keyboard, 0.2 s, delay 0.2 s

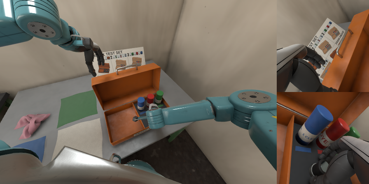R 80 535 270, 1 100 1, 24 -1 97, 46, tips 15 16 124, 21 77 126, 4 77 125. L -178 233 349, 0 100 0, -11 0 -99, 66, tips 15 -6 124, 21 -87 126, 4 -87 125. Base. Head 14 49. Camera 1406, 0 75 66, 100 0 0

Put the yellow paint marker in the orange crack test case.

R> r21 x1
